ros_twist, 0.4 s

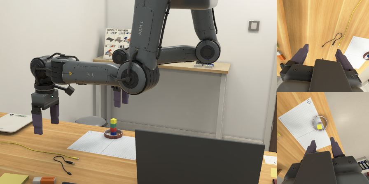R 306 -235 163, 1 0 -100, -25 -97 0, 50. L 434 162 181, 0 0 -100, 0 -100 0, 94. Base. Camera -206 1144 629, 29 -92 -27, -95 -31 2

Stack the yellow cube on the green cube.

right_twist: {linear: {x: -0.020, y: -0.002, z: 0.048}, angular: {x: 0.00, y: 0.00, z: 0.00}}
right_gripper: {position: 0.050}
left_twist: {linear: {x: 0.000, y: 0.000, z: 0.000}, angular: {x: 0.00, y: 0.00, z: 0.00}}
left_gripper: {position: 0.094}
cmd_vel: {linear: {x: 0.000, y: 0.000}, angular: {z: 0.000}}
